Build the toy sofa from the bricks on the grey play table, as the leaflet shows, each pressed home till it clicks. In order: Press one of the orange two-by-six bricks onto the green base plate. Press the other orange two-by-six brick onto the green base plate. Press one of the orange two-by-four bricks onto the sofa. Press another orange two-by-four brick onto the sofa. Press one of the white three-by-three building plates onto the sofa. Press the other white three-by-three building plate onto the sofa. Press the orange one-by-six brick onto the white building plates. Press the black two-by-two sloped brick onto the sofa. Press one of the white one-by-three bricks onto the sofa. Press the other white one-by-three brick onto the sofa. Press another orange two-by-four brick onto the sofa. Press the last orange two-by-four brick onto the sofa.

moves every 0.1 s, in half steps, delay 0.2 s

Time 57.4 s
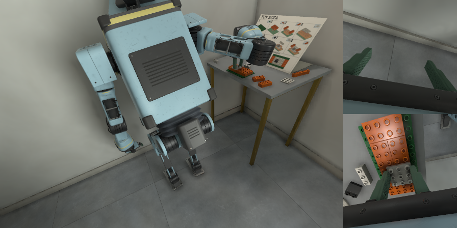C539 R593625502501600501409501458040e588573424 L376757457499584554591479536110e397638409

R500502500
R500500500499500502515
hold
hold
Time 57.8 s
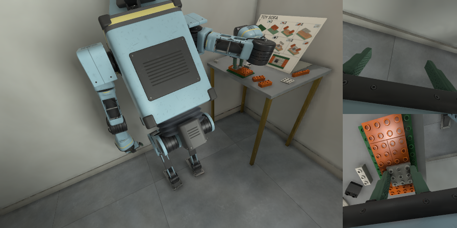C539 R593625502501600501409501458040e588573424 L376756457499584554591479536110e397638409

hold
R500496500
R500476500
R505458493
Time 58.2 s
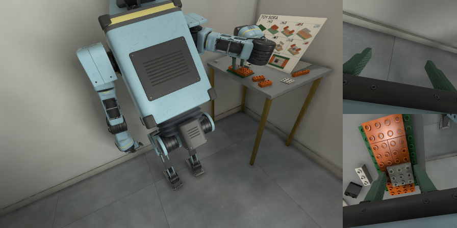C539 R593625502500600501409500458055e588572424 L376756457499584554591479536110e397638409

R528462468
R555476441500498500506
R573492424
R580500417500496500500
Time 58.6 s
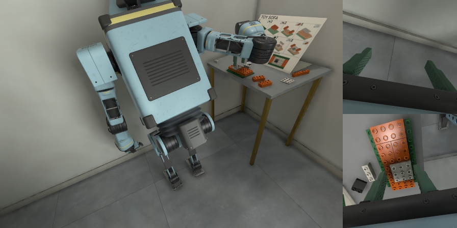C539 R597617497500600501409501458055e585569418 L376756457499584554591479536110e397638409

R582504413500496500500
R583506411500496500500
R584506414
R584504414500498500500
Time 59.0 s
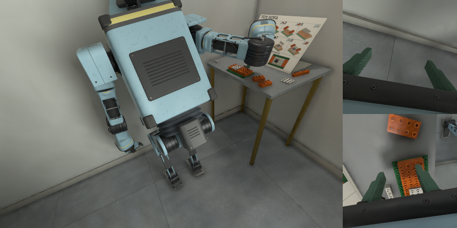C539 R615617479500600501410501456061e578566409 L376756457499584554591479536110e397638409

R585504412500496500500
R581506415
R575510423500498500500
R567514433500496500500
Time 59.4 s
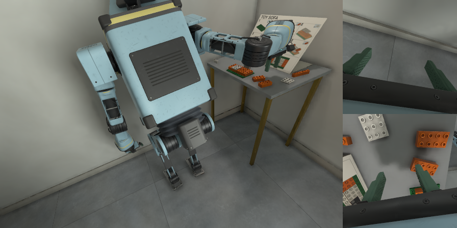C539 R631618463500600501411501454061e576565407 L376756457499584554591479536110e397638409

R547524455
R526532474
R511524489499500497500
hold
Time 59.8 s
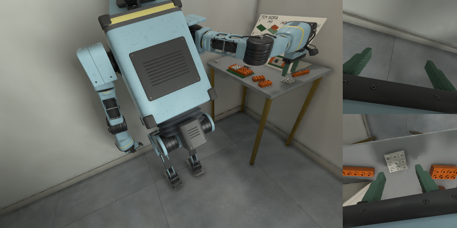C539 R646621447500600501412500452061e578566410 L376756457499584554591479536110e397638409

hold
R502500501
R502500501
R502502501
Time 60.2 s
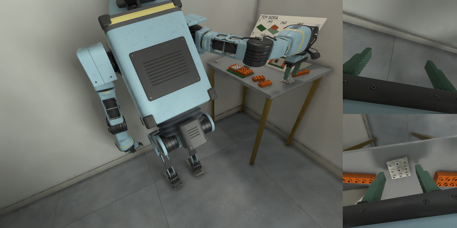C539 R647623447501600501412501452061e578566410 L376756457499584554591479536110e397638409

R504512502
R506524502499500497500
R506530502
R502528501
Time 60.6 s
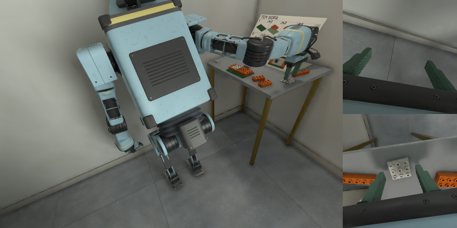C539 R648625447501600501412501452061e578568410 L376756457499584554591479536110e397638409

R500516500e497518501
Re497512501
R500500500
hold
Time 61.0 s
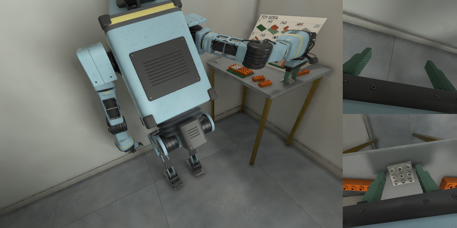C539 R648630447502600500412502452061e578570411 L376756457499584554591479536110e397638408

hold
R500502500
hold
hold
R500500500500500500460
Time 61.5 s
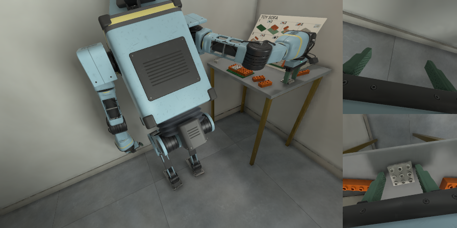C539 R648630447502600501412502452061e578571411 L376756457499584554591479536110e397638408

R500500500500500500460
R500500500500500500460
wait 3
R500500500500500500460
R500502500500500500490
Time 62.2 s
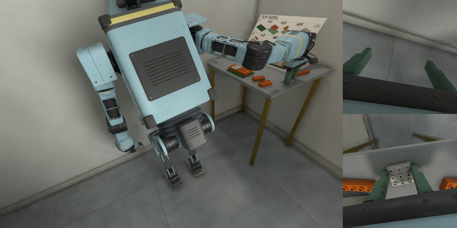C539 R648630447502600501412502452040e578571411 L376756457499584554591479536110e397638408

R500498500500500500490
R497478501500500500490
R493458506
R466456529500502500500
R437466556
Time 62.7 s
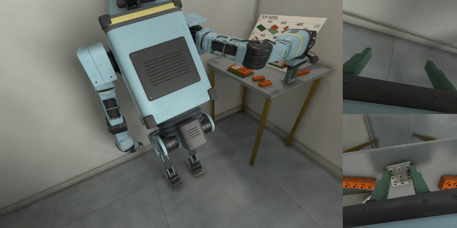C539 R648625447502600500412502452040e578568410 L376756457499584554591479536110e397638408

R418476572500504500500
R413482579
R410484581501504503500
R407486583499504502500
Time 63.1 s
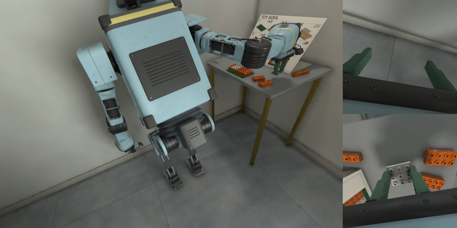C539 R632620462503600501411503454040e575567407 L376756457499584554591479536110e397638408

R407484583499504502500
R408484585499504502500e522508520
R415488579501504503500
R425496571
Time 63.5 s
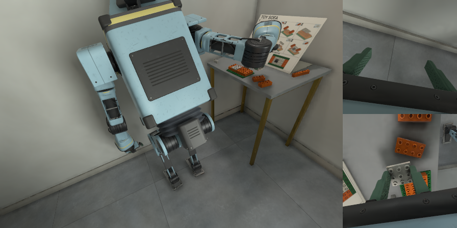C539 R614617477502600500410502456040e576566407 L376756457499584554591479536110e397638408

R443510552499502502500
R465522533500502500500
R483516515
R494506504
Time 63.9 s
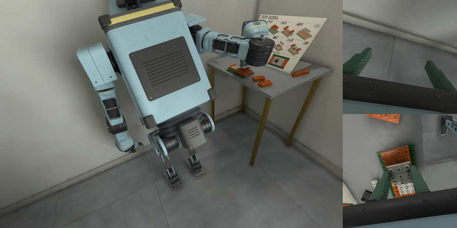C539 R598618491501600500409501458040e582569414 L376756457499584554591479536110e397638409

hold
hold
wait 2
R503510499
R503520497
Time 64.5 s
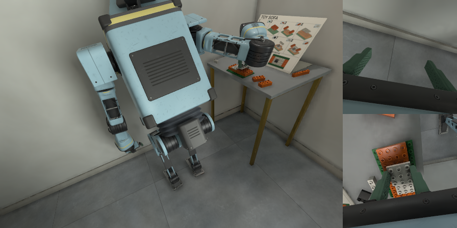C539 R598619491501600501409501458040e582569415 L376756457499584554591479536110e397638409

R501522498
R499516502
R499508502
hold
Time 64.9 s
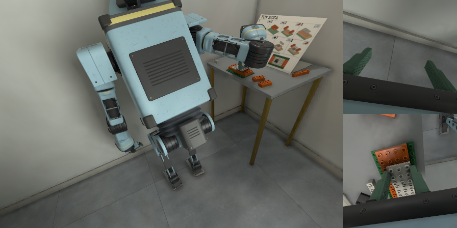C539 R598623491501600501409501458040e581571414 L376756457499584554591479536110e397638409

hold
R500508500
R500514500
R500518500
R500524500499500502500
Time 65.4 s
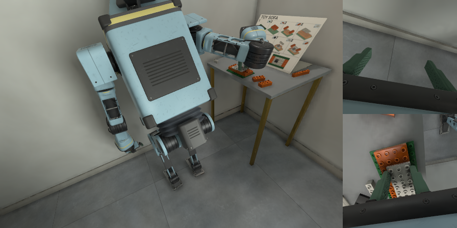C539 R598623491501600501409501459040e582571414 L376756457499584554591479536110e397638409

R500530500
R500530500
R500532500
hold
